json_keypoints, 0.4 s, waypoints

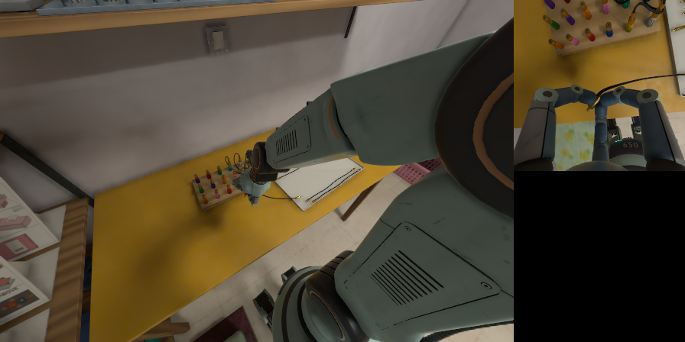R 341 0 207, 36 7 -93, -68 -66 -32, 5, tips 0 -13 130, 8 6 130, -5 6 129. Base. Head -34 49. Camera 38 166 713, 55 -37 -75, -56 -83 0
{"arm": {"points": [297.6, -9.0, 318.1, 349.3, 7.9, 210.4, 332.6, -8.4, 202.6], "thumb": [0.0, -13.5, 129.7], "index": [7.7, 5.8, 129.7], "middle": [-5.3, 5.9, 129.2]}, "base": [0.0, 0.0, 0.000], "head": [-0.594, 0.852]}

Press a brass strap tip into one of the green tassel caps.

{"arm": {"points": [309.8, 90.2, 333.1, 374.6, 123.6, 237.3, 367.6, 106.8, 228.8], "thumb": [0.0, -1.5, 123.7], "index": [-5.3, -3.2, 118.7], "middle": [5.7, -3.1, 119.2]}, "base": [-0.1, 0.1, 0.000], "head": [-0.577, 0.850]}
